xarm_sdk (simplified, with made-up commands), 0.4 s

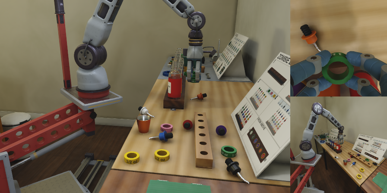R 629 -388 121, 0 -1 -100, -79 -62 0, 18, tips 21 -17 145, 18 17 145, -18 15 145, -18 -17 145. Base. Camera -188 -1155 400, 55 77 -31, 81 -58 -1
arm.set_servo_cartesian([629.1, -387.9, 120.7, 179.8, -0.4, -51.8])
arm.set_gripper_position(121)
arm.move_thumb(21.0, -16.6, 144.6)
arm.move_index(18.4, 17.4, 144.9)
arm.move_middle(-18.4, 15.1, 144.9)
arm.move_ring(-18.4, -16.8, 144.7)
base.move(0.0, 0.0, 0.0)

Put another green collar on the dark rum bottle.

arm.set_servo_cartesian([699.1, -322.0, 185.2, 180.5, -0.3, -33.0])
arm.set_gripper_position(23)
arm.move_thumb(18.6, 13.9, 126.7)
arm.move_index(19.4, -25.6, 115.9)
arm.move_middle(-17.4, -26.9, 115.9)
arm.move_ring(-17.4, 26.2, 116.7)
base.move(0.0, 0.1, 0.0)
